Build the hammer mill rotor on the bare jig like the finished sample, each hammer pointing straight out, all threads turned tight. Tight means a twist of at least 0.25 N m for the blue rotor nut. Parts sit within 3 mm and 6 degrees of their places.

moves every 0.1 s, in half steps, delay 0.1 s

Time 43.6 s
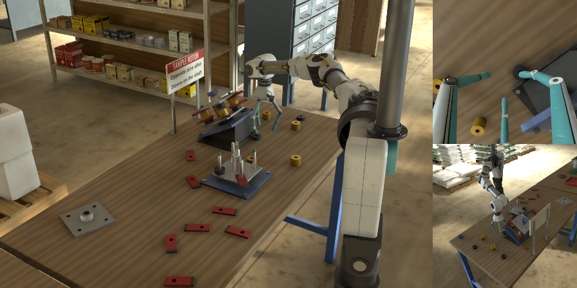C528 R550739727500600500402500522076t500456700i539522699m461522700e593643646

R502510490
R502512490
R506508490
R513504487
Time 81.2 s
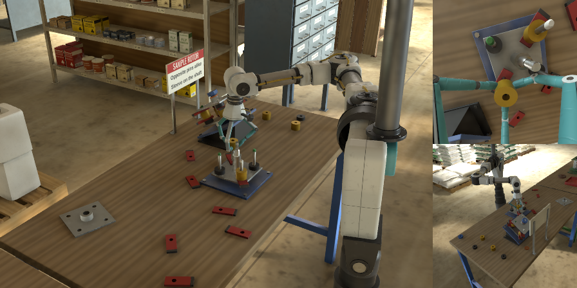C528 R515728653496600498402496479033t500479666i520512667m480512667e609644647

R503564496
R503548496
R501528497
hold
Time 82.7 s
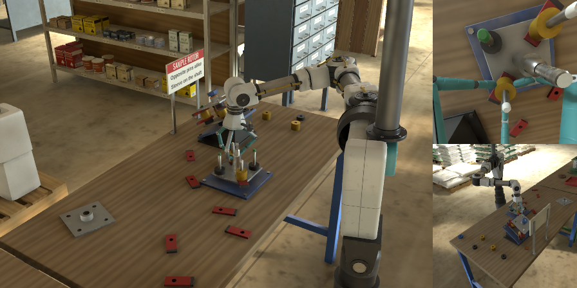C528 R515735653496600498402495479040t500475666i523513668m477514667e608646647

R492354475e501468502
R480354452t500498501e485470501
R463380418499502498500
R448416389
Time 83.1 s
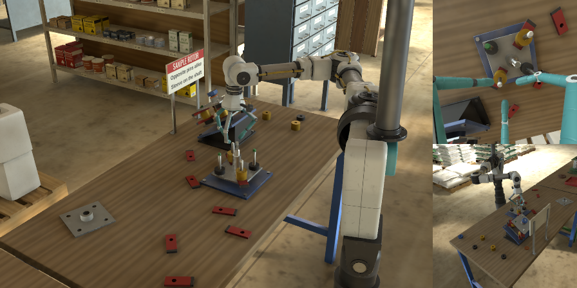C528 R514716651495600498402495479051t500469671i527516671m473516671e609642647

R437462368501502497500
R432498357501502497500
R432526353e405502494
R431542351499504498500e401504490
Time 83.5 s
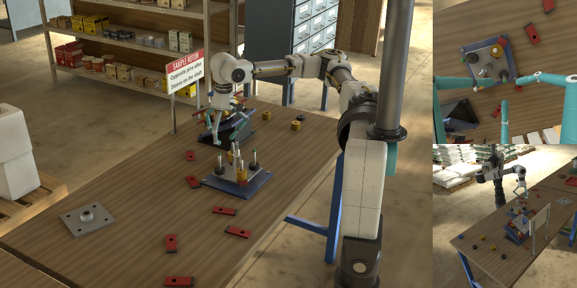C528 R503707629497600499402497481051t500468671i528516671m473516671e598640647

R431548351500504500500
R432552353500504500500
R432552353502504499500
R432554353e377520461
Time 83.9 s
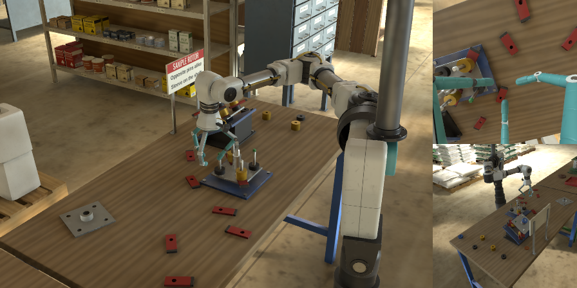C528 R492715606498600499402498483051t500468671i528516671m473516671e580641644

R430552354499504498500
R432552353
R433552355500504500500
R432552353e380530426
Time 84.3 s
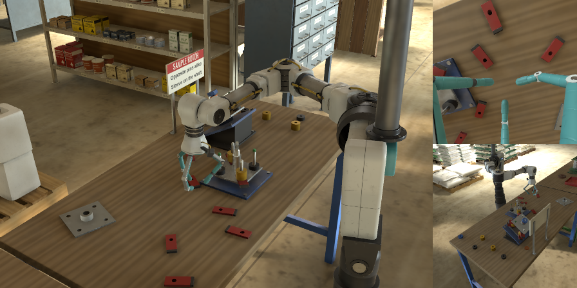C528 R482724583499600499401499485051t500468671i528516671m473516671e560644637

R433552355500502500500e381532417
R433552355500502500500e387532409
R436554360500502500500e396534405
R441554371
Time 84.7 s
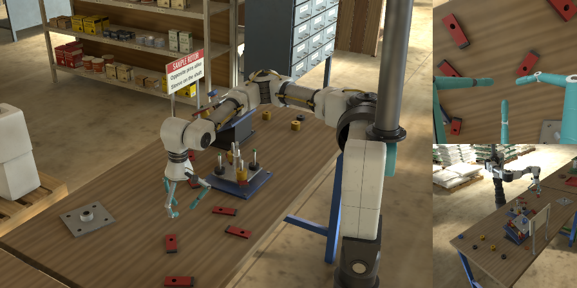C528 R472731563500600500401500486051t500468671i528516671m473516671e540649624

R454550400
R469544430
R484534463
R494526483
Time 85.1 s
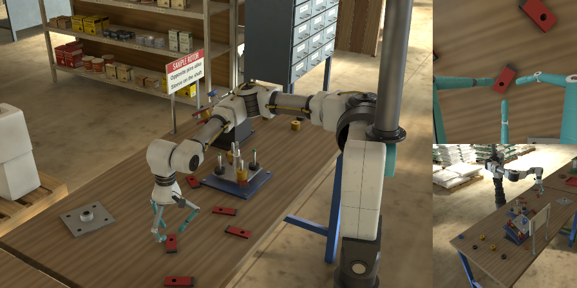C528 R464741545500600500401500487051t500468671i528516671m473516671e528654610

hold
hold
R501500497
hold
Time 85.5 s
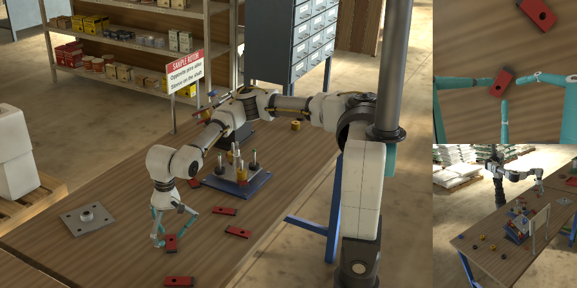C528 R463744544500600500401500487051t500468671i528516671m473516671e527656609

hold
R501514497
R501530497
R501544497500502500500
R501546497
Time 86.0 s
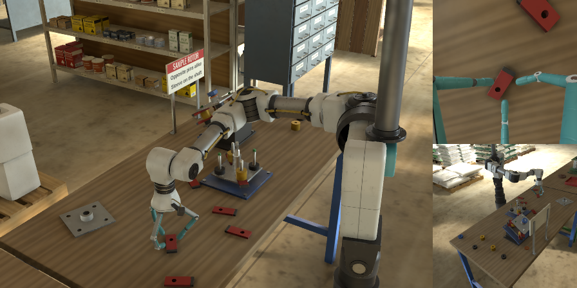C528 R463745544500600500401500487051t500468671i528516671m473516671e527658608

R501540497
R503530496
R501518497
hold
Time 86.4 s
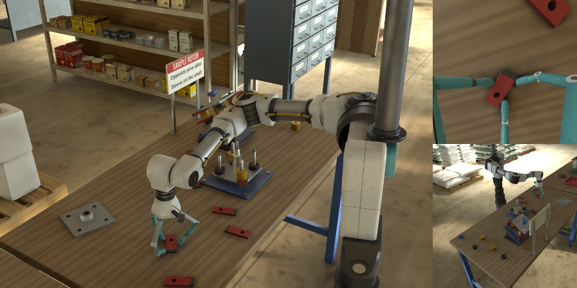C528 R463751544500600500401500487051t500468670i527516671m473516671e527661607

hold
Rt500500502m500500501
hold
hold
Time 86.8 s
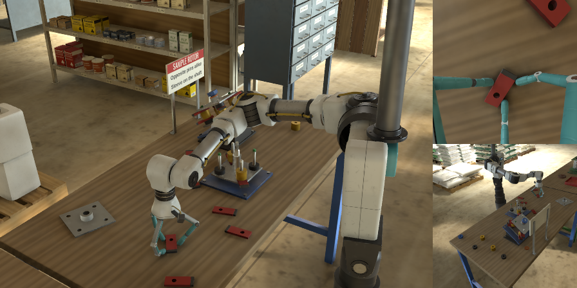C528 R463752544500600500401500487051t500468670i527516671m473516671e527661607

Rt500506498i496498497m504498497
hold
Rt500505498
Rt500498501i496498500
Rt500497501i496497500
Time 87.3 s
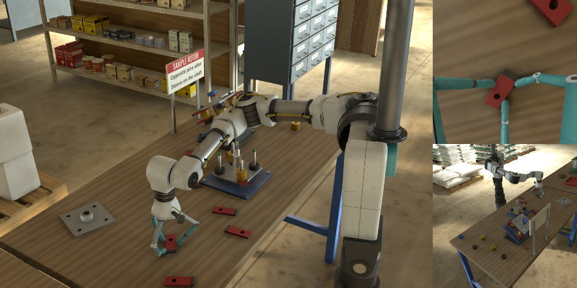C528 R463752544500600500401500487044t500472667i524515668m476514668e527662607

Ri496497500
Rt500503500i498498499m503498499
Rt500509497i493496496m509495496
Rt500514494i488492493m514492493
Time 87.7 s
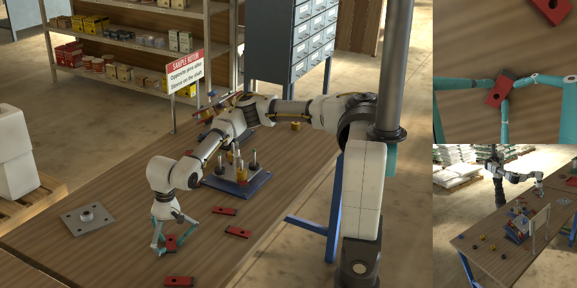C528 R463752544500600500401500487041t500471666i521513667m477514667e527662607

Rt500514494i487491493m512491493
Ri490490494m508490495
R501504497t500513496i494489496m505490497
R501500497i493490495m508491495
